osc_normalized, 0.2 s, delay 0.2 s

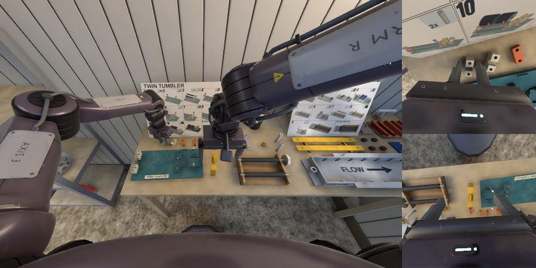R 370 -62 226, 0 0 -100, 0 100 0, 110. L 582 206 18, -1 0 -100, -31 -95 0, 30. Base. Head 0 50. Camera 133 1 625, 64 0 -77, 0 -100 0

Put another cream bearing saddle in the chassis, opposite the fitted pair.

[0.000, 0.000, 0.000, 0.000, 0.000, 0.000, -1.00, 0.000, 0.000, 0.000, 0.000, 0.000, 0.000, 0.99, 0.000, 0.000, 0.000, 0.000, 0.000]
